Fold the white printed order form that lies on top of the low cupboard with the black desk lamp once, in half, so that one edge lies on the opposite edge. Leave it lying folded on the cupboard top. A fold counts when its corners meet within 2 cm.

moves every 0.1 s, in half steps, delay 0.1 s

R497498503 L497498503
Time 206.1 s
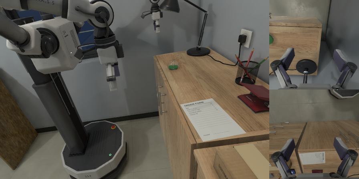C530 R474559366500600500497500600096e404477343 L535560547500600500498500600096e461476546

R513502501500500497500
R537510501500498494500
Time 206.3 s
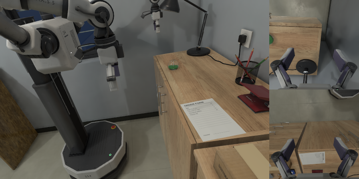C530 R475559366500600500497500600096e404477343 L535559547500600500498500600096e461476546

R562520499501498490500
R584526500501498487500
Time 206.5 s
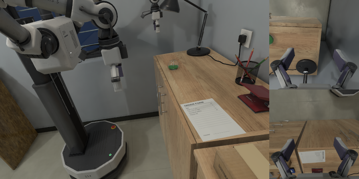C530 R479561366502600500497500600096e407475345 L535559547500600500498500600096e461476546

R595530499501498484500
R595530499500498482500 L497500500
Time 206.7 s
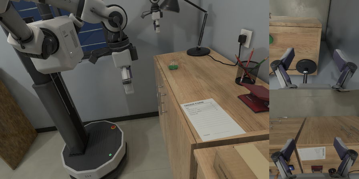C530 R489564365506600501496500600096e415472350 L535559547500600500498500600096e461476546

R595530499502498480500
R595530499502498480500
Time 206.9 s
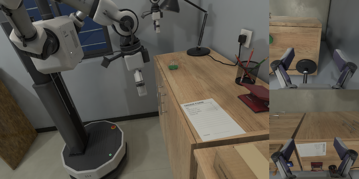C530 R498567365512599501495500600096e423470356 L535560547500600500498500600096e461476546

R596530497500498482500
R598528499500498482500
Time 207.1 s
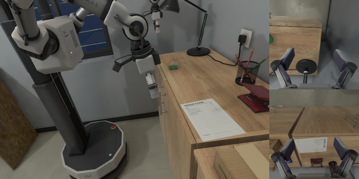C530 R508571365517598502494499600096e431471360 L535560547500600500498500600096e461476546

R598528499500496482500
R596530497500496482500
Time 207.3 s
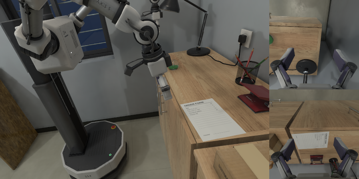C530 R518574364522597502494499600096e440474365 L535560547500600500498500600096e461476546

R595530499500498482500
R595528499500498482500
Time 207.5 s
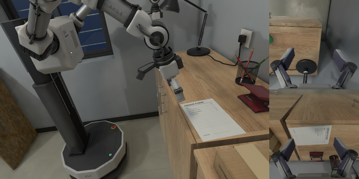C530 R528577364527596502492500600096e447478369 L535560547500600500498500600096e461476546

R595528499500498482500
R596528497500498482500
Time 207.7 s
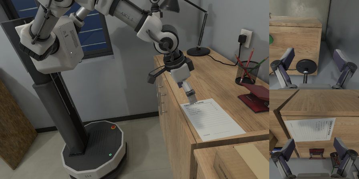C530 R538581364532595503491500600096e454483374 L535560547500600500498500600096e461476546

R584526500502498483500
R565520502502498486500
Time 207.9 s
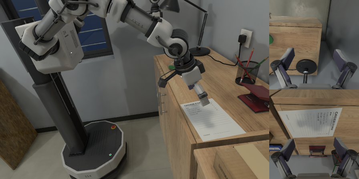C530 R548584363537593503491500600096e460490377 L535560547500600500498500600096e461475546

R538510502501498490500
R516500501
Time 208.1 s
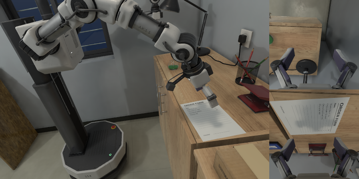C530 R554586363541591504490500599096e464496380 L535560547500600500498500600096e461475546

hold
hold
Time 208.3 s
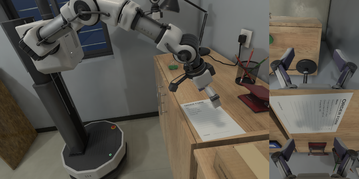C530 R555586363542591505489500599096e465498380 L535560547500600500498500600096e461475546

hold
hold
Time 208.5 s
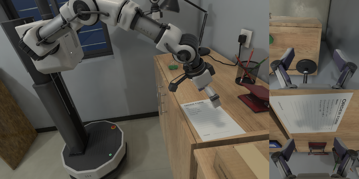C530 R555586363542591505489500599096e465498380 L535560547500600500498500600096e461475546

hold
R496496502
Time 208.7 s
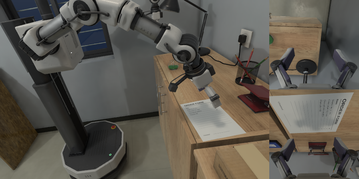C530 R555586363542591505490500599096e465498380 L535560547500600500498500600096e461475546

R495494503
hold
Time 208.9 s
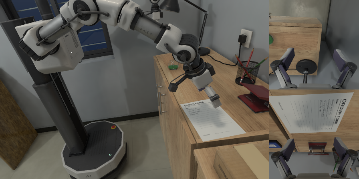C530 R555586363542591505490500599096e465498380 L535560547500600500498500600096e461475546

hold
hold
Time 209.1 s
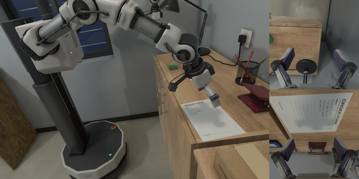C530 R555586363542591505490500599096e465497380 L535560547500600500498500600096e461475546

R499504501
R508532497499500504500
R517564493498500509500
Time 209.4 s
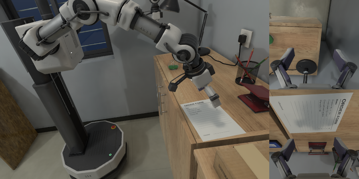C530 R555586363542591505490500599096e465498380 L535560547500600500498500600096e461475546

R517586493498500511500
R511586497498500509500
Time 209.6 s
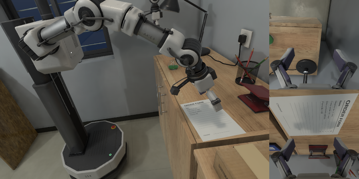C530 R557592362539592504490500599096e469505382 L535559547500600500498500600096e461475546

R503568500497500506500
R499542501500500503500
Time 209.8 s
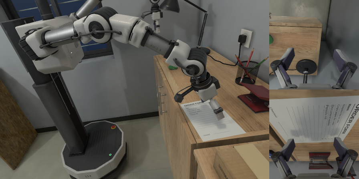C530 R559602362535593504489500599096e471516384 L535560547500600500498500600096e461476546

R497518503
R497508503
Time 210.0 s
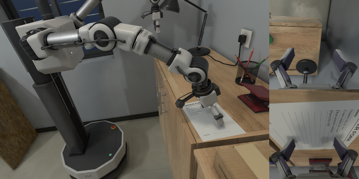C530 R559607362534594504489500599096e472522384 L535560547500600500498500600096e461475546

hold
hold
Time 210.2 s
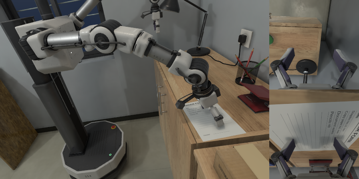C530 R559607362534594504489500599096e473523385 L535559547500600500498500600096e461475546

hold
R497504503500500500500
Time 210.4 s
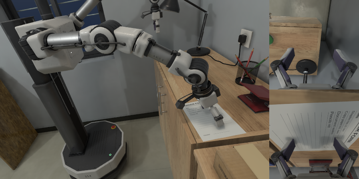C530 R559607362534594503489500599096e473524385 L535560547500600500498500600096e461476546

hold
hold
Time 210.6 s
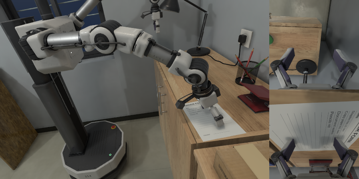C530 R559607362534594503489500599096e473524385 L535560547500600500498500600096e461476546

R495504503500500500460
R495504503500500500490
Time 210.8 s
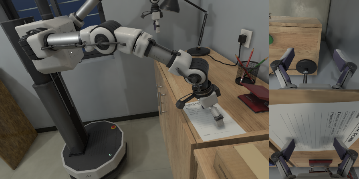C530 R559607362534594503489500599096e473524385 L535560547500600500498500600096e461476546

R496502502500500500490
R496506502500500500490
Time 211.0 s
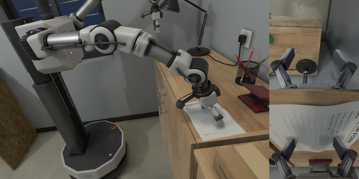C530 R559607362534594503489501599091e473523385 L535560547500600500498500600096e461476546

R496508502500500500490
R494508500500500500490
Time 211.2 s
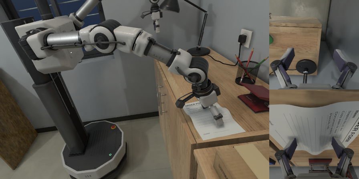C530 R559607362534594503489500599087e473523385 L535560548500600500498500600096e461476546

R494510500499500501490
R494510500499500501490
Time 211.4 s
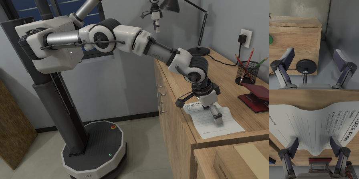C530 R559606362535594503489500599080e473523385 L535560548500600500498500600096e461476546

R494510500500500500490
R493510499500500500490
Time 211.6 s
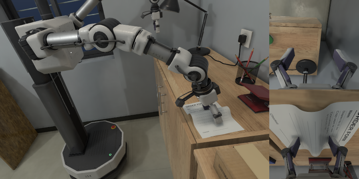C530 R559605362534594503489500599073e473522385 L535560548500600500498500600096e461476546

R493510499499500501490
R493510499499500501490
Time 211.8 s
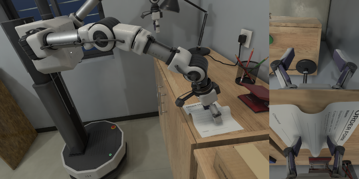C530 R559605362535594504489500599066e472521384 L535560548500600500498500600096e461476546

R493510499499500501490
R493510499500500500490
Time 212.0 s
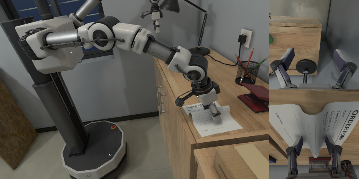C530 R559605362535594503489500599059e472521384 L535560548500600500498500600096e461476546

R493510499500500500490
R493510499499500501490
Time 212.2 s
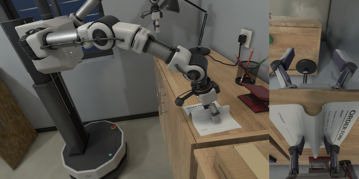C530 R559604362535594503489500599051e472520384 L535560548500600500498500600096e461476546

R494508500500500503490
R494508500500500503490
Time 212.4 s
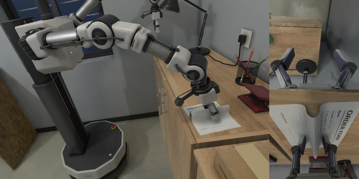C530 R559604362535594503490500599042e472519384 L535560548500600500498500600096e461476546

R494508500500500500490
R493508502
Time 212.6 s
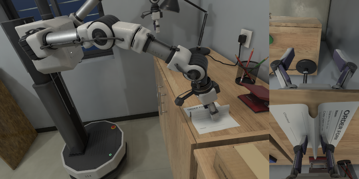C530 R559604362534594504490500599034e472520384 L535560548500600500498500600096e461476546

R493506502500500500497
hold
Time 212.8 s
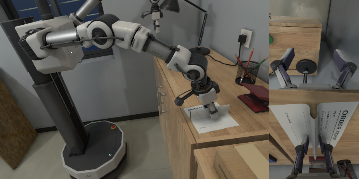C530 R559604362535594503490500599029e472519384 L535560547500600500498500600096e461476546

hold
hold
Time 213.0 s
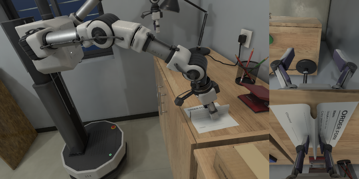C530 R558604362535594503489500599027e472519384 L535560547500600500498500600096e461476546

R494476500
R490452499
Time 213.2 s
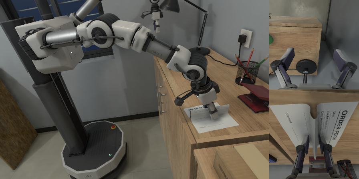C530 R558604362535594504489500599027e472519384 L535560547500600500498500600096e461476546

R490422499499500501500
R487416499
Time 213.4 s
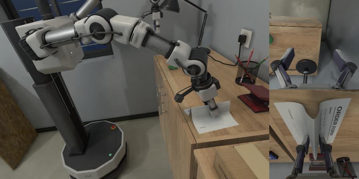C530 R558598361534594504489500599026e471514383 L535560547500600500498500600096e461476546

R490438502
R495472503
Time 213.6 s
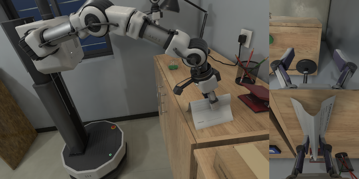C530 R557590361534594503489501599026e470508383 L535560547500600500498500600096e461475546

hold
hold
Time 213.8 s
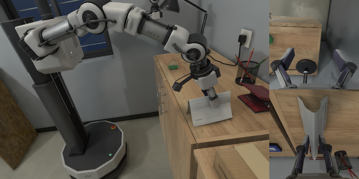C530 R557588361534594503489501599026e469506383 L535559547500600500498500600096e461475546

hold
hold
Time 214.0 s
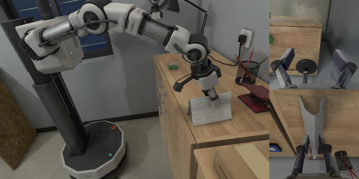C530 R557589361533594503489500599026e469506383 L535560547500600500498500600096e461476546

hold
R495496503
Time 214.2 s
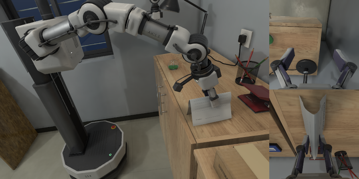C530 R557589361533594503489500599026e469506383 L535560547500600500498500600096e461475546

R495496503
hold
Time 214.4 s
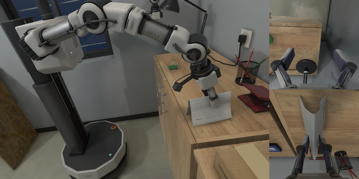C530 R557588362533594503489500599026e469506383 L535560547500600500498500600096e461475546

hold
R499494507493498499490
